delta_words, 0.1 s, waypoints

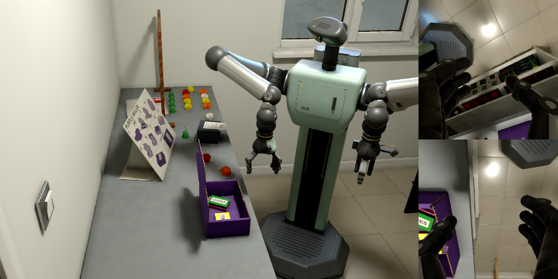R 226 856 1289, 1 100 0, 97 -1 22, 90, tips 0 -55 145, 23 52 147, 0 53 147, -23 52 147. L 568 787 1151, 1 100 0, -46 1 -89, 49, tips 0 34 145, 23 -33 146, 0 -32 146, -23 -32 146. Base. Camera 981, 1 49 87, 100 -1 0

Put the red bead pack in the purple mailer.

R left 1 up 1 away 3 cw 1 open 1t500500500i500500500m500500500r500501500 L left 1 up 1 away 2 tipaway 0 open 1t500501500i500500500m500501500r500500500 B481481477
